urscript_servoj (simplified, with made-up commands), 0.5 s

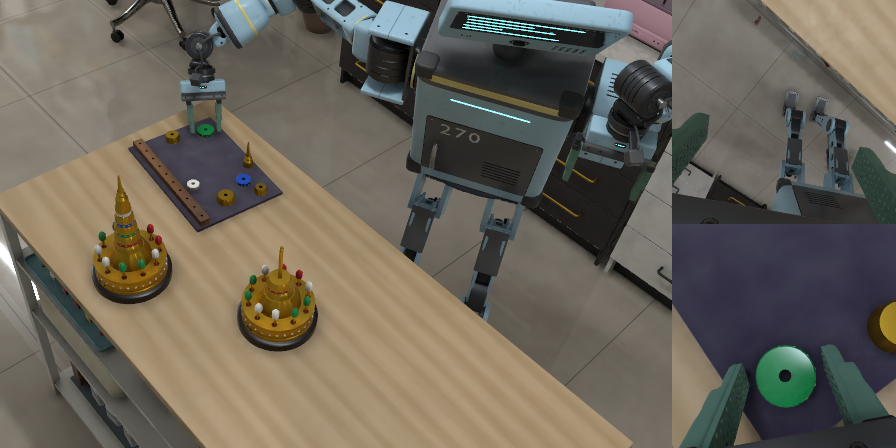R joints 109 131 -116 84 -51 61 -96, 103 -690 24, 43 26 -86, 52 -85 0, 57. L joints 8 143 43 108 144 -89 45, 364 234 427, 0 0 -100, 0 -100 0, 110. Torso joints 453. Base. Camera 1525 57 1356, -67 -17 -72, -34 94 9
right: servoj([1.9036, 2.2819, -2.0289, 1.4723, -0.8939, 1.0686, -1.6738])
right: rq_move(124)
left: servoj([0.1354, 2.4910, 0.7513, 1.8825, 2.5147, -1.5569, 0.7806])
left: rq_move(0)
set_torso([0.453])
set_base([0.000, 0.000, 0.0000])

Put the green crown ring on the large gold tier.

right: servoj([1.8956, 2.2786, -2.0262, 1.4767, -0.8976, 1.0652, -1.6644])
right: rq_move(220)
